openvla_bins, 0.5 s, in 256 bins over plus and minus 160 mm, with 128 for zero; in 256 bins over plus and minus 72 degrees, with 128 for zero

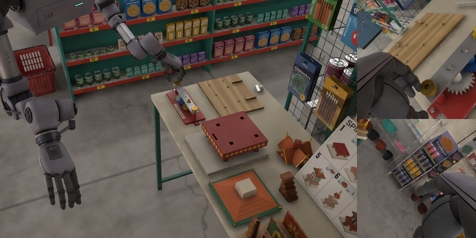R -309 197 965, -6 92 39, 62 34 -71, 96, tips 15 -12 123, 26 105 124, 5 106 125, -16 106 122, -40 102 103. L -22 -189 1684, -1 74 67, -99 6 -9, 31, tips 13 -25 124, 23 -71 125, 5 -70 125, -11 -40 66, -27 -38 59. Base. Camera 1065, 1 -74 -67

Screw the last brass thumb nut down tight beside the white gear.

128 128 128 128 128 128 255 128 128 128 128 128 128 128 128 128 128 128 128 128 128 128 140 138 118 128 128 128 80 129 128 128 128 129 128 128 128 128 128 128 128 128 128 128 128 128 128
